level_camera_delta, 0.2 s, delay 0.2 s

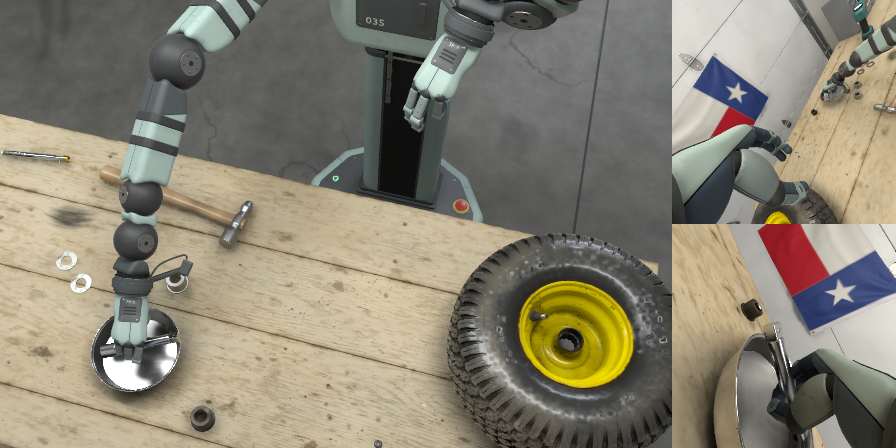R -360 1242 435, -19 93 -32, 6 -31 -95, 0, tips 16 32 91, 17 40 90, 6 38 52, -9 36 47. L 109 854 650, -3 100 -2, 58 3 82, 38, tips 13 -14 104, 20 -65 105, 6 -65 106, -8 -34 56. Camera 1271, -2 88 48, 100 2 0

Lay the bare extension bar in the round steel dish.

R500509501t500509494i501494495m500499501r500500500 L500500500500500500501t500501500i500501500m500500500r500500499
